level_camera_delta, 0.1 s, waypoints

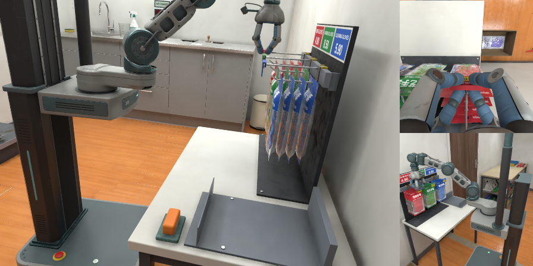R 258 106 1135, 0 100 0, 84 0 55, 18, tips 0 -19 157, 19 0 157, 0 18 157, -18 0 157. Base. Camera 489, 3 38 92, 100 -7 0

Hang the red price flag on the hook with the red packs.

R500498500500500500505t500497500i503500500m500503500r497500500 B500500500
